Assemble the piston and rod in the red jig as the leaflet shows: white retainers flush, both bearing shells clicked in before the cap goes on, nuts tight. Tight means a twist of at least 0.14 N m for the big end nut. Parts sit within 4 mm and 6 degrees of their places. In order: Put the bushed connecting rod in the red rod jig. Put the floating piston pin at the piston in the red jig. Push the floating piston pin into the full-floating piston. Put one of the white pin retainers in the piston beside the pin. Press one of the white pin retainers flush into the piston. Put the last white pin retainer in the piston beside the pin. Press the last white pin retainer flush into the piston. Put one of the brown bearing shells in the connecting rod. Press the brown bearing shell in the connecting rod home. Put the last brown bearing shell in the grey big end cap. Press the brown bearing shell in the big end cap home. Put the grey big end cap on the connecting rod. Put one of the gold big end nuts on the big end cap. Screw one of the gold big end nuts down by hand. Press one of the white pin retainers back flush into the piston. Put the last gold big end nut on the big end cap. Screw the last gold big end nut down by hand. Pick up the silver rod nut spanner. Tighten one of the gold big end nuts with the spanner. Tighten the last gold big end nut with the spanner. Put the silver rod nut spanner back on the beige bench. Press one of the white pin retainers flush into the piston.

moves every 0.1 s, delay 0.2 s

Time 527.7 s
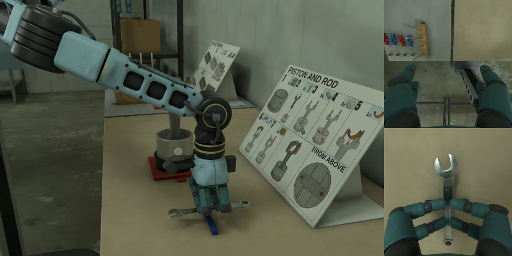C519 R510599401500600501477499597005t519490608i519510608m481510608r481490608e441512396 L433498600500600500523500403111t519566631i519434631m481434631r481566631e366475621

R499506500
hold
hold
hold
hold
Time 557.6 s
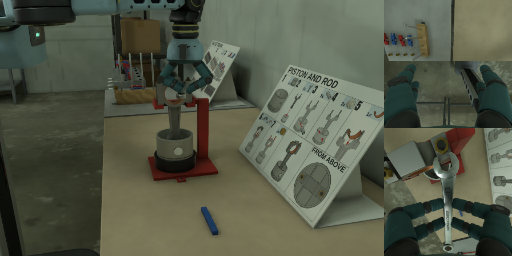C519 R498547446500600500600500495007t519488608i519512608m481511607r481489608e442493394 L432498600500600500523500403111t519566631i519434631m481434631r481566631e366475621

R529499513500456499500
R527499516500457499500
R523499515500462499500
R517499514500470499500
R510499509500481499500
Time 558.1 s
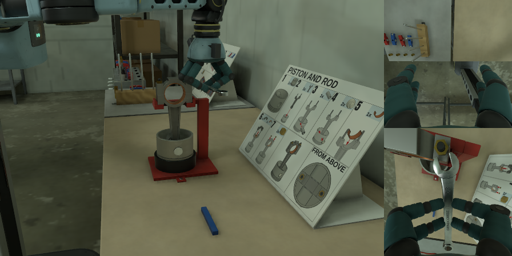C519 R510547450500600501587500550007t519488608i519512608m481511607r481489608e449493404 L433498600500600500523500403111t519566631i519434631m481434631r481566631e366475621

R504499505500490499500
hold
hold
hold
hold
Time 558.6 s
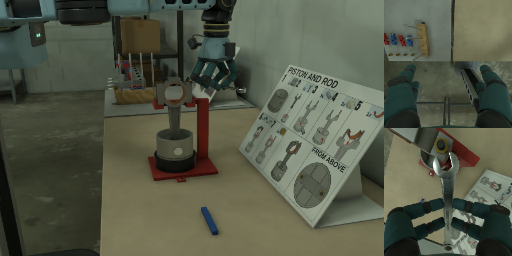C519 R515547454500600500570500571007t519488608i519512608m481511607r481489608e452494409 L433498600500600500523500403111t519566631i519434631m481434631r481566631e366475621

hold
R498499499500502500500e499496500
R497499499500503500500
R496499499
R495499500
R495499501500501500500
R494499502
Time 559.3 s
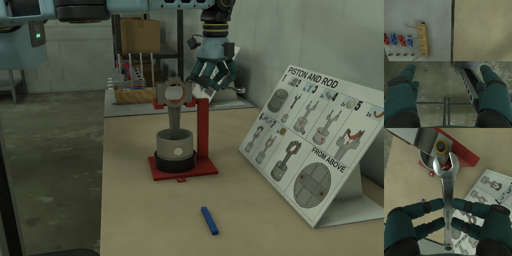C519 R514547454500600500571500570007t519488608i519512608m481511607r481489608e452493409 L433498600500600500523500403111t519566631i519434631m481434631r481566631e366476621

R493499503
R493499503
R493499503
R494499503
R495499502
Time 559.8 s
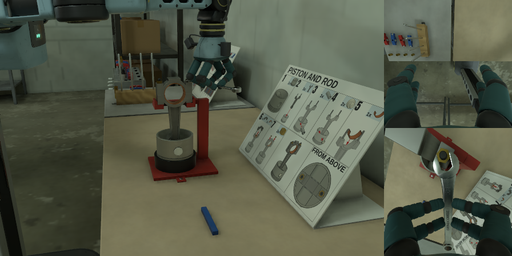C519 R512546455500600500572500570007t519488608i519512608m481511607r481489608e451493408 L433498600500600500523500403111t519566631i519434631m481434631r481566631e366476621

R496499502
hold
hold
hold
R497500498500504500500
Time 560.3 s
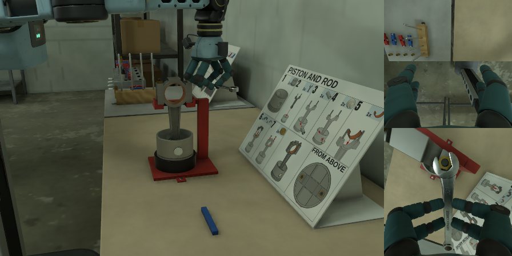C519 R511546456500600500572500570007t519488608i519512608m481511607r481489608e451493407 L433498600500600500523500403111t519566631i519434631m481434631r481566631e366476621

R495500496500508500500
R492499494500513500500
R490499493500518500500
R488499492500521500500
R487499492500522500500
R487499492500522500500
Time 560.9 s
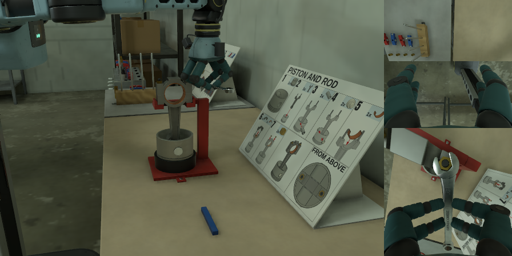C519 R509547454500600500581500559007t519488608i519512608m481511607r481489608e450493405 L433498600500600500523500403111t519566631i519434631m481434631r481566631e366476621

R486499493500522500500
R486499494500523501500
R485499495500523501500
R485499496500523501500
R485500497500522500500
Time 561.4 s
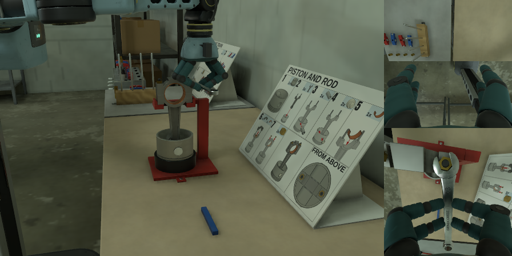C519 R504546452500600500595500532007t519488608i519512608m481511607r481489608e447493400 L433498600500600500523500403111t519566631i519434631m481434631r481566631e366476621

R487500497500519500500e494496493
R489499498500515500500e496498495
R493499499500510500500e498496498
Re500499500
hold
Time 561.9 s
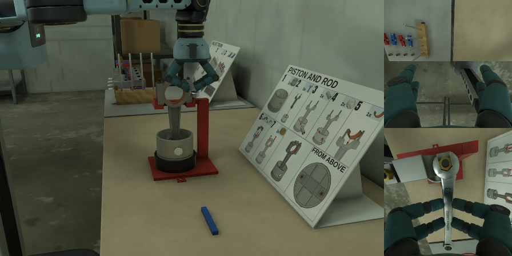C519 R500547451500600500600500508007t519488608i519512608m481511607r481489608e444493397 L433498600500600500523500403111t519566631i519434631m481434631r481566631e366475621

hold
hold
R497499500500503500500
R494499500500507500500
R491499500500513500500
R488499500500517500500
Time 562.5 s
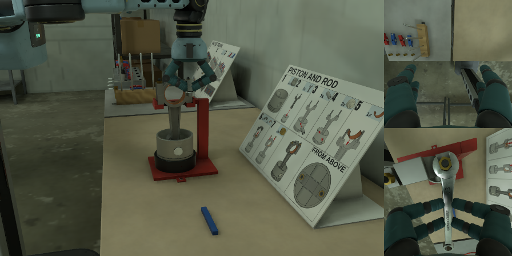C519 R499547451500600500600500503007t519488608i519512608m481511607r481489607e444493397 L433498600500600500523500403111t519566631i519434631m481434631r481566631e367475621

R486499501500520500500
R486499501500521500500
R488499502500518500500
R490499502500515500500
R493500501
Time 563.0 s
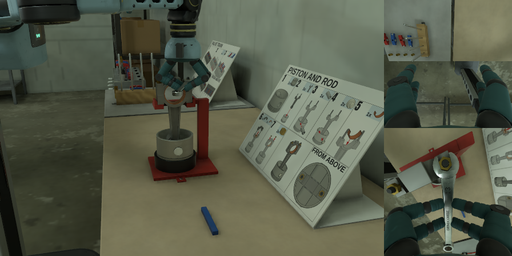C519 R495546451500600500598500482007t519488608i519512608m481511607r481489607e442493395 L433498600500600500523500403111t519566631i519434631m481434631r481566631e367475621

hold
hold
R498499500
hold
R498499500500501500500
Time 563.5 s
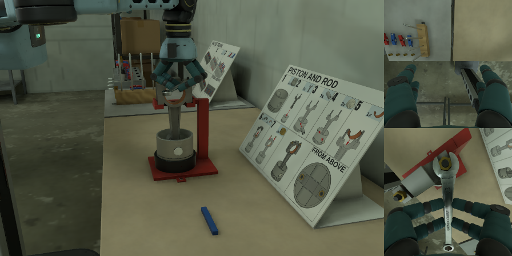C519 R493547451500600500595500470007t519488608i519512608m481511607r481489607e442493394 L433498600500600500523500403111t519566631i519434631m481434631r481566631e367475621

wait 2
R499499500
hold
R499499499500499500500
R501499498500496500500
R503499497500493500500
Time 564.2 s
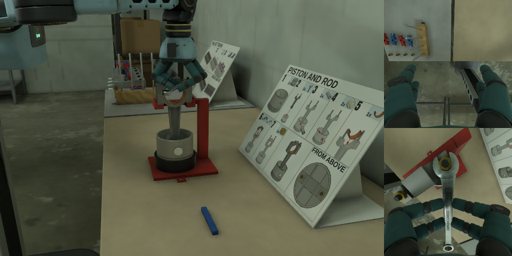C519 R493546451500600500595500469007t519488608i519512608m481511607r481489607e442493394 L433498600500600500523500403111t519566631i519434631m481434631r481566631e367476621

R503499494500493500500
R502499490
R501499488
R501500487500497499500
R508500491500487500500
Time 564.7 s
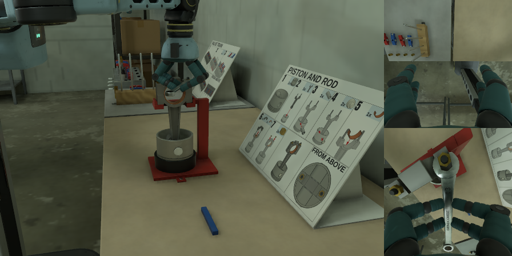C519 R494546449500600500597500475007t519488608i519512608m481511607r481489607e441493394 L433498600500600500523500403111t519566631i519434631m481434631r481566631e366476621

R517500494500475500500
R525499499500465500500
R530499503500460500500e517496520
R531499507500458499500
R530499510500457499500t500510494i500483486
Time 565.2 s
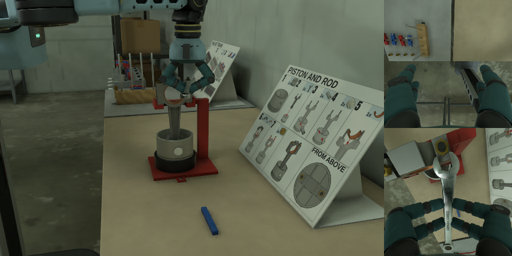C519 R501547447499600500600501506007t519488608i519512608m481511607r481489607e443493396 L433498600500600500523500403111t519566631i519434631m481434631r481566631e367476621

R529499514500456499500
R527499516500457499500
R522499516500462499500
R517499514500470499500
R510499509500481499500
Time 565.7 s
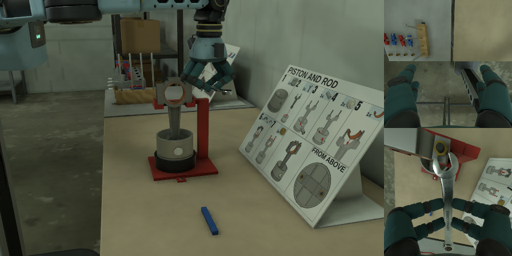C519 R511547451499600500584501555007t519488608i519512608m481511607r481489607e449493404 L433498600500600500523500403111t519566631i519434631m481434631r481566631e367476621

R505499505500490499500
hold
R499499500
hold
hold
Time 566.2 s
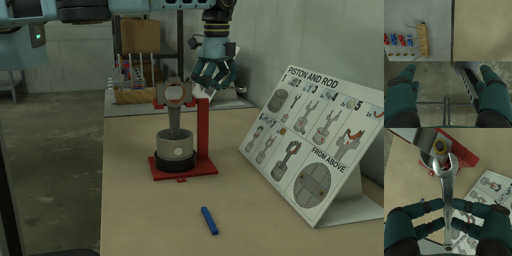C519 R515547454500600500570500572007t519488608i519512608m481511607r481489607e452493410 L433498600500600500523500403111t519566631i519434631m481434631r481566631e367476621

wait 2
R498499499500501500500
R496499500
R495499500
R494499502
R493499503
R492499504
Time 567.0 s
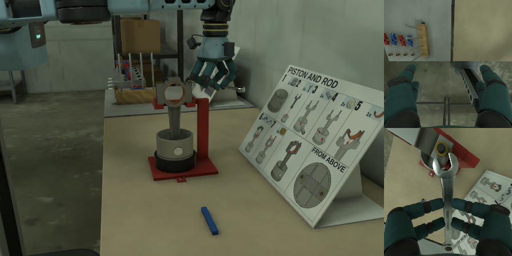C519 R514546455500600500570500571007t519488608i519512608m481511607r481489608e452493409 L433498600500600500523500403111t519566631i519434631m481434631r481566631e367476621

R491499504
R491499503
R493499502
hold
hold
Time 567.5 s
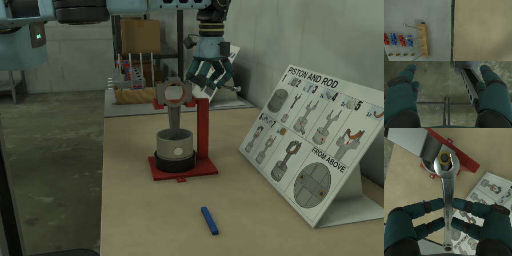C519 R512546456500600500570500571007t519489608i519512608m481511607r481489608e452493408 L433498600500600500523500403111t519566631i519434631m481434631r481566631e367476621

hold
R496499498500503499500
R495499496500506499500
R492499494500512499500
R490499493500516500500e495497492
R488499492500519500500
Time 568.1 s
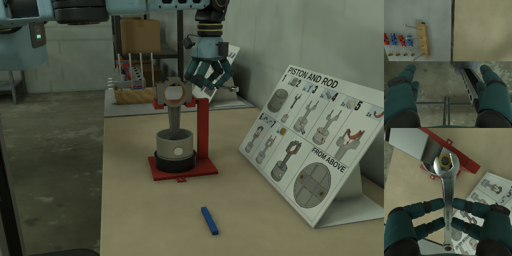C519 R511547456500600500572500569007t519489608i519512608m481511607r481489607e451493407 L433498600500600500523500403111t519566631i519434631m481434631r481566631e367476621

R487499492500520500500
R487499493500521500500
R487499493500521500500t500510492i500483484m500485488
R488499495500518500500
R490499496500515500500
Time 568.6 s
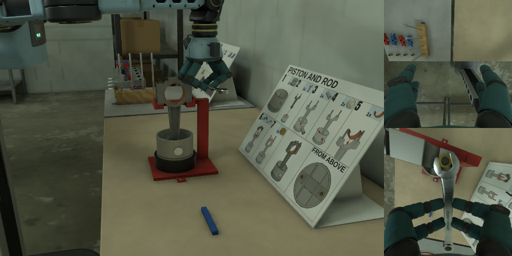C519 R507547453500600500588500548007t519488608i519512608m481511607r481489607e448493403 L433498600500600500523500403111t519566631i519434631m481434631r481566631e366475621

R492499498
hold
hold
hold
hold
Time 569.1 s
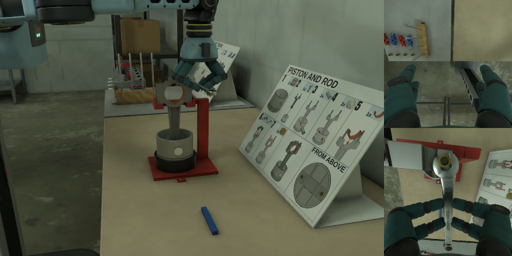C519 R505547451500600500594500534007t519488608i519512608m481512608r481489607e447493401 L433498600500600500523500403111t519566631i519434631m481434631r481566631e366475621

R501498502500495500500
R503497503500491500500
R503495503500491499500
R501491502
R498484500500499499500
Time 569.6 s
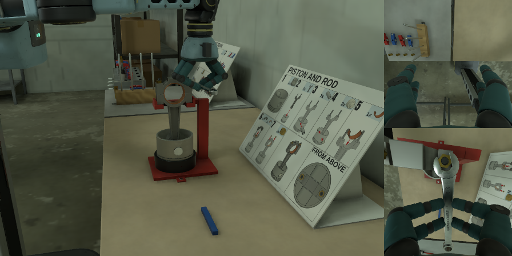C519 R505546452500600500592501539007t519488608i519512608m481511608r481489607e448493402 L433498600500600500523500403111t519566631i519434631m481434631r481566631e366475621

R493477498500505500500
R478473495500516500500
R462474492500528500500e481490478
R449479491500538500500
R441487490500543500500
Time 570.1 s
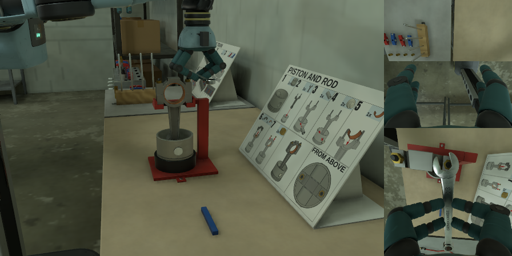C519 R503539451500600500595500533007t519488608i519512608m481512608r481489607e447491401 L433498600500600500523500403111t519566631i519434631m481434631r481566631e366475621

R439496491501545501500
R440503491501544501500
R448507493501538502500
R458507495500531502500
R473505498500520502500
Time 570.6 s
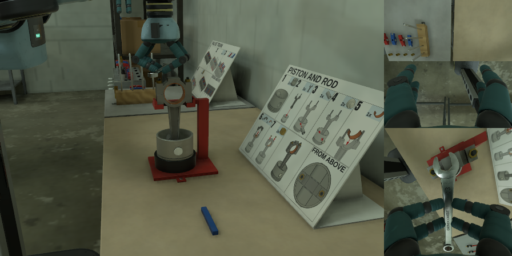C519 R479536448501600500596499473007t519488608i519512608m481512608r481489607e433491387 L432498600500600500523500403111t519566631i519434631m481434631r481566631e367475621

R485503499500511501500
hold
hold
hold
hold
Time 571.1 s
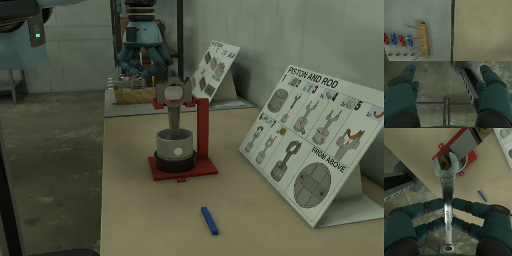C519 R473538447500600500590500457007t519488608i519512608m481512608r481489607e430492384 L433498600500600500523500403111t519566631i519434631m481434631r481566631e367475621

R497502497
R496505493
R494509490500501501500
R494513489
R495515492
R497516495
R498515498
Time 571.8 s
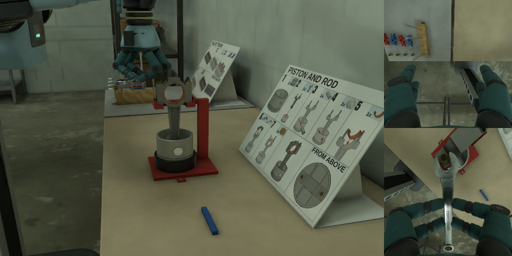C519 R472540445499600500590500456007t519488608i519512608m481512608r481489607e428493383 L433498600500600500523500403111t519566631i519434631m481434631r481566631e367475621

R499512499
hold
hold
hold
hold
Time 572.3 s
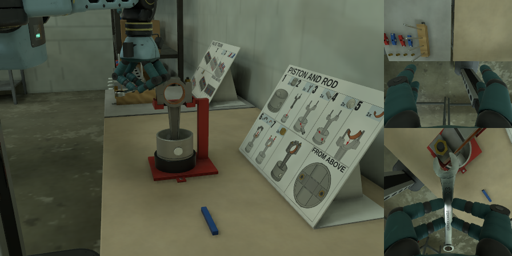C519 R471546444499600500590501456007t519488608i519512608m481512608r481489607e426494382 L433498600500600500523500403111t519566631i519434631m481434631r481566631e367475621

R499500500
R499500500500500499500
R499500501
R499500501
R499500502500500499500
R499500503
R499500504
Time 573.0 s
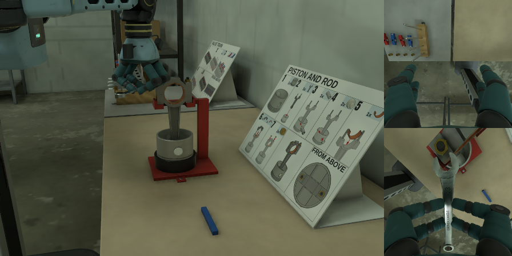C519 R471546444500600500590500456007t519488608i519512608m481512608r481489607e426494382 L433498600500600500523500403111t519566631i519434631m481434631r481566631e367475621

R500500505
R500500507
R501499508
R500499508
R500499506r500515487
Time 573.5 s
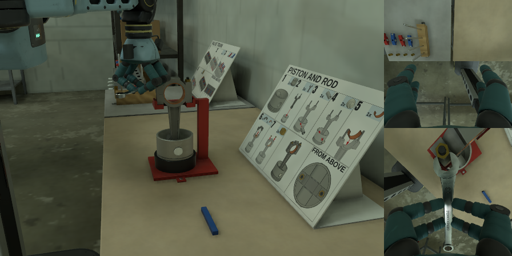C519 R471547445500600500590500456007t519488608i519512608m481511608r481489607e428494382 L433498600500600500523500403111t519566631i519434631m481434631r481566631e367475621

R499499504
hold
R499499501
hold
hold
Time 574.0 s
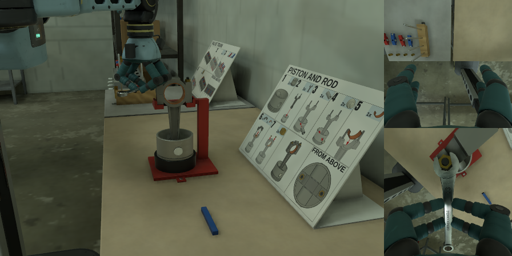C519 R472547448500600500590500456007t519488608i519512608m481511608r481489607e429494384 L433498600500600500523500403111t519566631i519434631m481434631r481566631e367475621

hold
R497500501500503500500
R495500502500507500500
R492500504500513500500
R489499506500517500500
R488499507500520500500
R487499508500522500500
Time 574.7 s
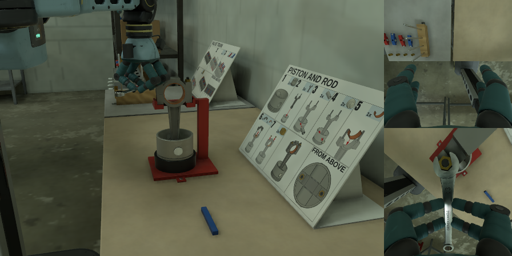C519 R471547448500600500586500449007t519488608i519512608m481511608r481489607e430494384 L433498600500600500523500403111t519566631i519434631m481434631r481566631e367475621

R488500509500523500500e502497501
R488500510500523500500e504496503
R489499510500522500500
R490499511500522500500
R490499511500522500500
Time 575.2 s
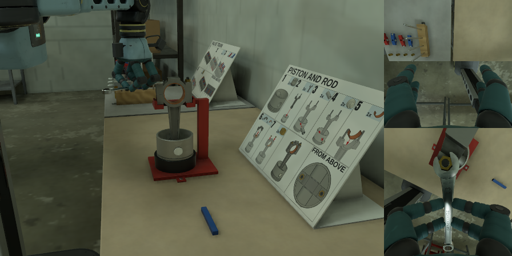C519 R466547452500600500567499426007t519489608i519512608m481511608r481489607e430494384 L433498600500600500523500403111t519566631i519434631m481434631r481566631e367475621

R491499512500522500500
R493499510500519500500
R494499508500515500500
R496499505500510500500
hold
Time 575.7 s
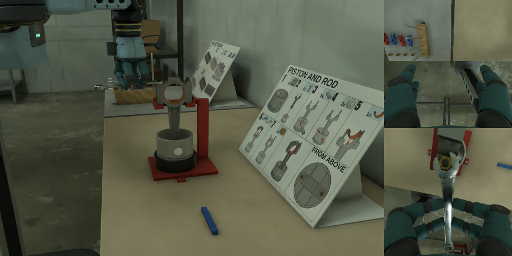C519 R463547456500600499543499410007t519488608i519512608m481511608r481489607e432493386 L433498600500600500523500403111t519566631i519434631m481434631r481566631e367475621

R498500501
hold
hold
hold
R498499502500503499500
R497499504500507499500
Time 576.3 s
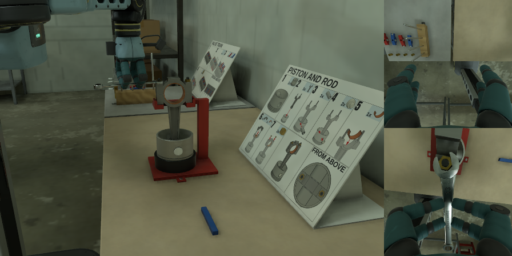C519 R463547457500600499537499407007t519488608i519512608m481511608r481489607e433493387 L433498600500600500523500403111t519566631i519434631m481434631r481566631e367475621

R496499507500512500500
R496499510500517500500
R496499512500520500500
R496499513500520500500
R497500511501518500500
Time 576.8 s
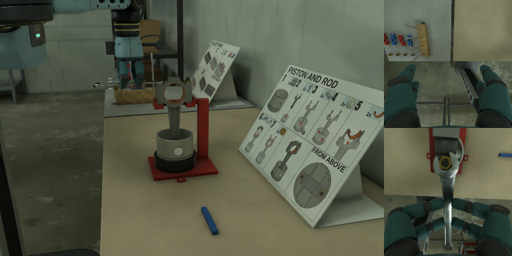C519 R462547459500600499527499404007t519488608i519512608m481511608r481489607e435493388 L433498600500600500523500403111t519566631i519434631m481434631r481566631e367475621

R498500509501514500500
R498499505501509500500
R498499503500505499500
hold
hold
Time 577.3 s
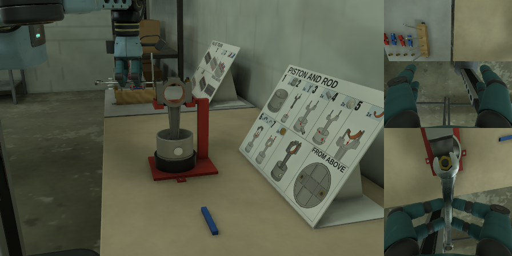C519 R461547463500600500505500400007t519488608i519512608m481511608r481489607e438493390 L433498600500600500523500403111t519566631i519434631m481434631r481566631e367475621

R499499500500500500500
hold
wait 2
R498499497500496500500
R497500494500493500500
R494500493500493500500
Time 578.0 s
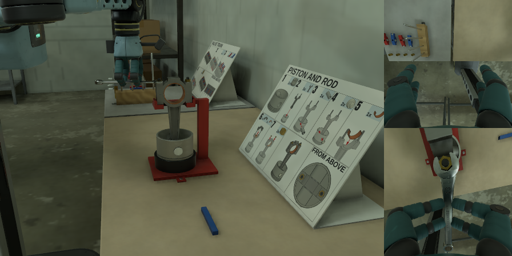C519 R461547463500600500503500400007t519488608i519512608m481511608r481489607e438493390 L433498600500600500523500403111t519566631i519434631m481434631r481566631e367475621

R491500494500495500500
R489499494
R489499494500497500500
R494499488500487500500
R501499480500475500500
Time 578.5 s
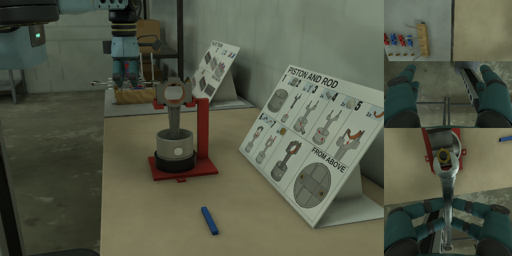C519 R459547461500600500510500400007t519488608i519512608m481511608r481489607e435493388 L433498600500600500523500403111t519566631i519434631m481434631r481566631e367475621

R507499474500465500500
R512500472500460500500
R516500472500457500500
R520500474500456500500
R522499476499456500500e491499495
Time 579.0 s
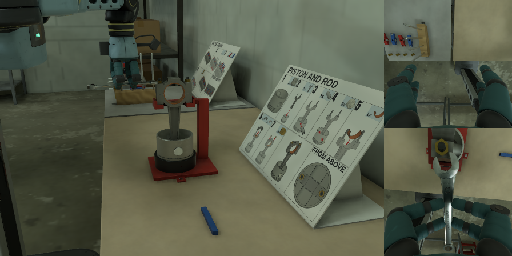C519 R460546454500600500540500408007t519488608i519512608m481511608r481489607e430494384 L432498600500600500523500403111t519566631i519434631m481434631r481566631e367475621

R524499478499457499500e495498497
R522499482500463499500e498497500
R518500487500470499500
R511499492500481500500
hold
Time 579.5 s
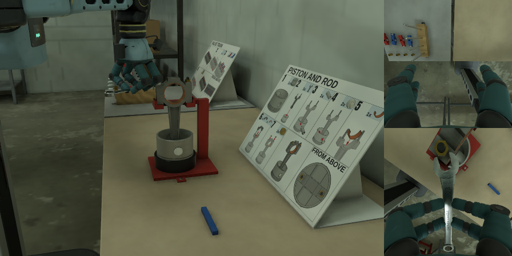C519 R470547445500600500585500448007t519488608i519512608m481512608r481489607e426494382 L433498600500600500523500403111t519566631i519434631m481434631r481566631e367475621

hold
Ri500483484m500484487r500515489
hold
R499500500500500499500
hold
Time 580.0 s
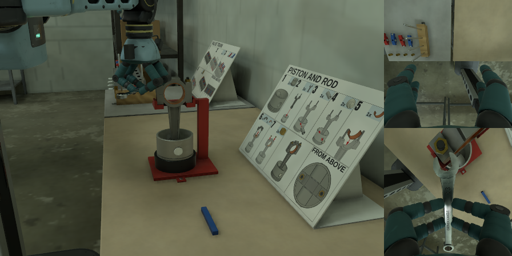C519 R472547443500600500591500459007t519488608i519512608m481511608r481489608e426494382 L433498600500600500523500403111t519566631i519434631m481434631r481566631e367475621

hold
hold
R498499500500501500500
R498499501500502501500r500515487
R498499502
R499499504
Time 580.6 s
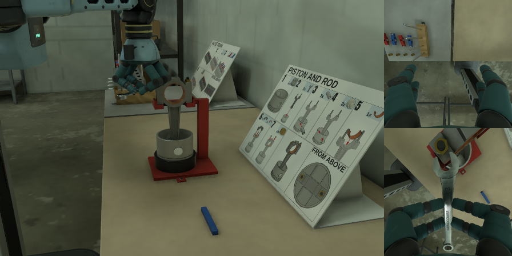C519 R472547444501600500591499459007t519488608i519512608m481511608r481488608e426494382 L433498600500600500523500403111t519566631i519434631m481434631r481566631e367475621

R500499505
R500499507
R500499507
R500499508
R500499507
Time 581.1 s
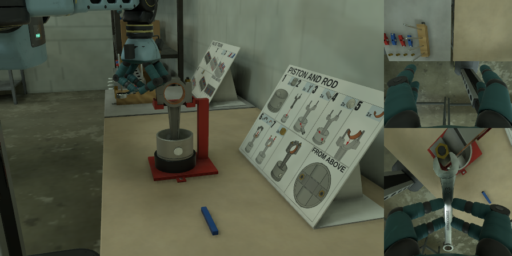C519 R472547445500600500590500457007t519488608i519512608m481511608r481489608e428494383 L433498600500600500523500403111t519566631i519434631m481434631r481566631e367475621

R500499505
hold
hold
hold
hold
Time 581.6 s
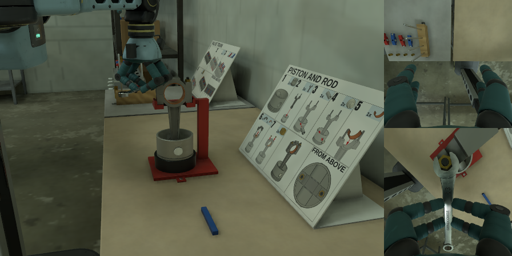C519 R472547447500600500590500457007t519488608i519512608m481511608r481488608e430494384 L433498600500600500523500403111t519566631i519434631m481434631r481566631e367475621

R497500501500504499500
R495500502500507499500
R492499504500513500500
R489499506500517500500
R488499507500521500500
R487499508500522500500
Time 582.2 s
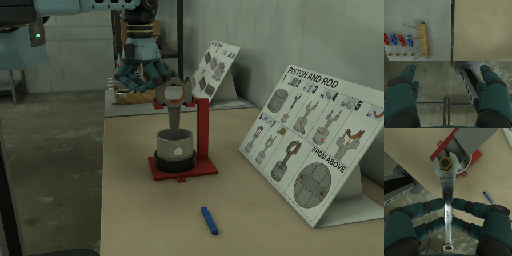C519 R471547448500600500586500450007t519488608i519512608m481511608r481489608e429494384 L433498600500600500523500403111t519566631i519434631m481434631r481566631e367475621

R488499509500523500500
R488499510500523500500
R489500510500523500500
R490500511500522500500
R491500511500522500500
